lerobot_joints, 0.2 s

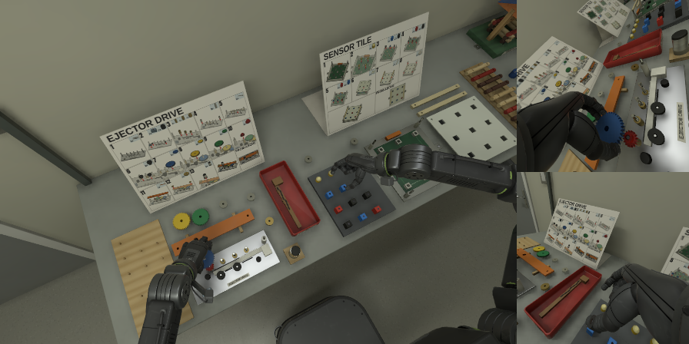R joints 99 60 -97 110 89 -43 51, 537 -139 162, -10 49 -87, 98 20 0, 31, tips 13 10 105, 12 70 105, 5 37 62, -8 34 55, -18 33 50. L joints 113 72 -119 105 102 -45 -11, 518 300 98, 0 0 -100, -78 63 0, 46, tips 13 -10 104, 20 -68 105, 5 -68 105, -8 -35 48, -18 -34 44. Torso joints 642. Base. Camera 345 216 940, 37 -18 -91, -44 -90 0
{"right_j1.pos": 99.3, "right_j2.pos": 59.5, "right_j3.pos": -96.6, "right_j4.pos": 109.8, "right_j5.pos": 89.5, "right_j6.pos": -43.4, "right_j7.pos": 51.1, "right_grip.pos": 39, "right_thumb_x.pos": 12.6, "right_thumb_y.pos": 9.5, "right_thumb_z.pos": 104.5, "right_index_x.pos": 12.3, "right_index_y.pos": 69.7, "right_index_z.pos": 105.4, "right_middle_x.pos": 5.1, "right_middle_y.pos": 37.0, "right_middle_z.pos": 62.5, "right_ring_x.pos": -8.3, "right_ring_y.pos": 33.6, "right_ring_z.pos": 55.5, "right_little_x.pos": -18.0, "right_little_y.pos": 32.9, "right_little_z.pos": 50.2, "left_j1.pos": 112.9, "left_j2.pos": 71.8, "left_j3.pos": -118.6, "left_j4.pos": 104.9, "left_j5.pos": 101.6, "left_j6.pos": -45.3, "left_j7.pos": -11.3, "left_grip.pos": 57, "left_thumb_x.pos": 13.2, "left_thumb_y.pos": -9.7, "left_thumb_z.pos": 104.4, "left_index_x.pos": 19.9, "left_index_y.pos": -68.5, "left_index_z.pos": 105.2, "left_middle_x.pos": 5.4, "left_middle_y.pos": -68.5, "left_middle_z.pos": 105.0, "left_ring_x.pos": -8.3, "left_ring_y.pos": -34.8, "left_ring_z.pos": 48.0, "left_little_x.pos": -18.0, "left_little_y.pos": -34.0, "left_little_z.pos": 43.9, "t1.pos": 642.2, "forward.pos": 0.0, "left.pos": 0.0, "turn_left.pos": 0.0}

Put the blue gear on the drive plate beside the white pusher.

{"right_j1.pos": 99.3, "right_j2.pos": 59.6, "right_j3.pos": -96.6, "right_j4.pos": 109.9, "right_j5.pos": 89.4, "right_j6.pos": -43.3, "right_j7.pos": 51.1, "right_grip.pos": 40, "right_thumb_x.pos": 12.5, "right_thumb_y.pos": 9.5, "right_thumb_z.pos": 104.5, "right_index_x.pos": 12.4, "right_index_y.pos": 69.5, "right_index_z.pos": 105.4, "right_middle_x.pos": 5.1, "right_middle_y.pos": 37.0, "right_middle_z.pos": 61.8, "right_ring_x.pos": -8.3, "right_ring_y.pos": 33.6, "right_ring_z.pos": 55.4, "right_little_x.pos": -17.8, "right_little_y.pos": 32.9, "right_little_z.pos": 50.3, "left_j1.pos": 112.8, "left_j2.pos": 65.9, "left_j3.pos": -118.6, "left_j4.pos": 112.4, "left_j5.pos": 91.8, "left_j6.pos": -42.6, "left_j7.pos": 6.4, "left_grip.pos": 39, "left_thumb_x.pos": 13.9, "left_thumb_y.pos": -25.5, "left_thumb_z.pos": 102.3, "left_index_x.pos": 19.0, "left_index_y.pos": -59.6, "left_index_z.pos": 104.2, "left_middle_x.pos": 5.4, "left_middle_y.pos": -60.9, "left_middle_z.pos": 103.1, "left_ring_x.pos": -8.3, "left_ring_y.pos": -34.9, "left_ring_z.pos": 47.7, "left_little_x.pos": -18.0, "left_little_y.pos": -35.0, "left_little_z.pos": 42.9, "t1.pos": 642.4, "forward.pos": 0.0, "left.pos": -0.1, "turn_left.pos": 0.0}
